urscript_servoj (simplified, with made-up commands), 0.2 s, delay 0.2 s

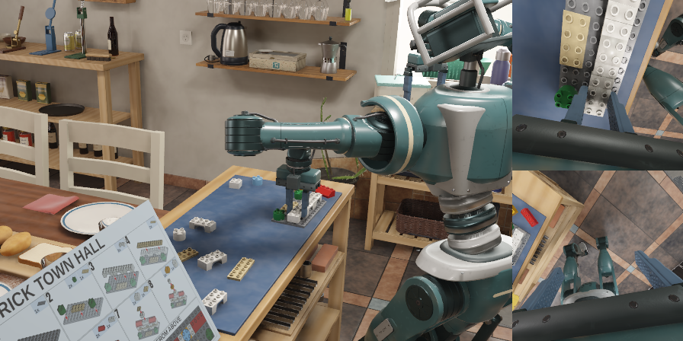R joints 131 42 -94 116 -52 98 -104, 323 -142 317, 0 0 -100, 0 -100 0, 110. L joints 106 77 -123 136 -100 75 8, 297 284 40, -1 -1 -100, -79 -62 1, 31. Torso joints 379. Base. Camera -1013 1104 722, 83 -44 -35, -46 -89 2
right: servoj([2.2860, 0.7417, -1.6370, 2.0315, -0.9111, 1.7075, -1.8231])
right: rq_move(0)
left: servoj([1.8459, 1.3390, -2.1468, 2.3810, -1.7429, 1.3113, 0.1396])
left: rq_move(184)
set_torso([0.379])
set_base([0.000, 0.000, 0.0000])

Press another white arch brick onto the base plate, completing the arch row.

left: servoj([1.8372, 1.3326, -2.1483, 2.3904, -1.7548, 1.3050, 0.1585])
left: rq_move(255)
set_base([0.000, 0.000, -0.0001])
